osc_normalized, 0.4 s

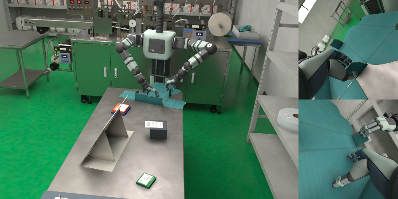R 371 36 812, -1 2 -100, -42 91 3, 81, tips 14 -9 104, 18 82 106, 3 90 104, -11 84 102. L 280 175 867, -1 0 -100, 19 98 0, 31, tips 13 -18 105, 17 -61 106, 4 -61 105, -10 -62 102. Base. Camera 2410 544 1814, -87 -23 -44, -27 96 3

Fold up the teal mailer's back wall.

[0.000, 0.000, 0.000, 0.000, 0.000, 0.000, -0.69, 0.000, 0.000, 0.000, 0.000, 0.000, 0.000, 0.000, 0.000, 0.000, 0.000, 0.000, 0.000, -0.001, 0.001, -0.005, -0.001, 0.000, -0.001, 0.26, -0.001, -0.009, -0.002, 0.000, 0.000, 0.000, 0.000, 0.006, 0.000, 0.000, 0.007, 0.000, 0.000, 0.000, 0.000]
